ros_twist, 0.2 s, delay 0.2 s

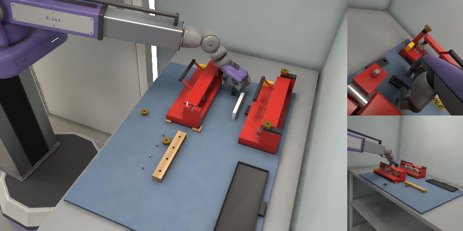R 797 344 30, 0 0 -100, 98 21 0, 12, tips 17 26 104, 17 70 105, 6 37 87, -8 32 78, -18 33 71. Base. Camera 1026 -629 820, -33 64 -69, 89 46 0

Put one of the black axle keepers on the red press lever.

twist: {linear: {x: -0.001, y: 0.000, z: -0.028}, angular: {x: 0.00, y: 0.00, z: 0.00}}
gripper: {position: 0.013}
thumb: {thumb_x: 0.000, thumb_y: 0.000, thumb_z: 0.000}
index: {index_x: 0.000, index_y: 0.000, index_z: 0.000}
middle: {middle_x: 0.000, middle_y: 0.000, middle_z: 0.000}
ring: {ring_x: 0.000, ring_y: 0.000, ring_z: 0.000}
little: {little_x: 0.000, little_y: 0.000, little_z: 0.000}
cmd_vel: {linear: {x: 0.000, y: 0.000}, angular: {z: 0.00}}
